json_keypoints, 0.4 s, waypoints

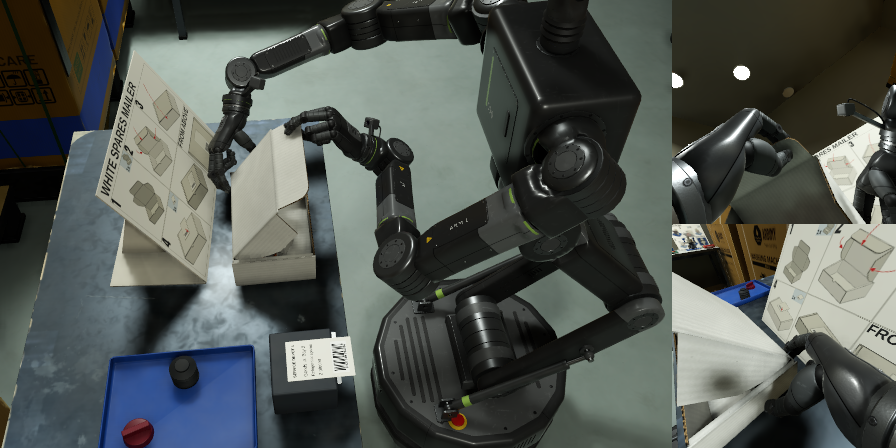R 555 -160 822, -36 53 -77, 83 56 0, 77, tips 15 1 124, 23 94 125, 6 92 125, -10 40 66, -22 39 60. L 447 -123 977, 100 1 -9, -9 0 -100, 0, tips 15 -41 123, 24 -53 125, 7 -52 126, -10 -41 57, -22 -41 52. Base. Camera 467 879 1852, -7 -65 -76, -99 10 0
{"right": {"points": [598.2, -223.5, 914.2, 514.7, -187.2, 822.3, 594.6, -132.6, 822.1], "thumb": [15.2, 1.4, 124.4], "index": [23.4, 94.3, 124.9], "middle": [6.4, 91.8, 125.4], "ring": [-9.9, 40.0, 66.0], "little": [-21.5, 38.6, 59.6]}, "left": {"points": [327.0, -124.5, 988.0, 445.7, -123.2, 967.4, 447.4, -123.1, 987.3], "thumb": [15.1, -41.3, 122.7], "index": [23.6, -52.6, 125.4], "middle": [6.5, -52.3, 125.6], "ring": [-9.9, -41.2, 56.9], "little": [-21.6, -41.0, 51.9]}, "base": [0.0, 0.0, 0.000]}

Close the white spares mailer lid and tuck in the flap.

{"right": {"points": [597.7, -223.2, 914.1, 515.1, -186.4, 822.3, 592.7, -133.1, 822.1], "thumb": [15.3, 1.5, 124.4], "index": [23.6, 90.2, 125.1], "middle": [6.4, 91.2, 125.5], "ring": [-9.9, 40.1, 65.8], "little": [-21.1, 39.1, 59.2]}, "left": {"points": [326.5, -123.8, 928.5, 445.9, -121.6, 943.4, 441.8, -121.6, 962.9], "thumb": [21.2, -76.2, 101.7], "index": [17.6, -29.6, 113.4], "middle": [3.5, -30.3, 110.6], "ring": [-10.8, -42.8, 55.4], "little": [-21.3, -41.0, 51.8]}}
